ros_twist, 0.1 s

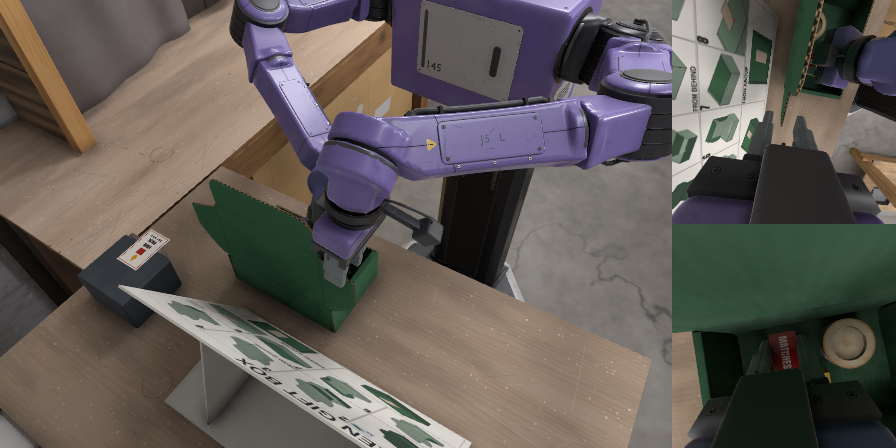R 592 -5 22, 50 4 -87, 9 -100 0, 36. L 618 105 211, 2 -17 -99, -99 -10 0, 30. Camera 907 373 737, -48 -46 -75, -63 77 -6

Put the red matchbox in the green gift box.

right_twist: {linear: {x: -0.016, y: -0.007, z: 0.089}, angular: {x: 0.00, y: 0.00, z: 0.09}}
right_gripper: {position: 0.050}
left_twist: {linear: {x: 0.000, y: 0.000, z: 0.006}, angular: {x: 0.00, y: 0.00, z: 0.00}}
left_gripper: {position: 0.030}
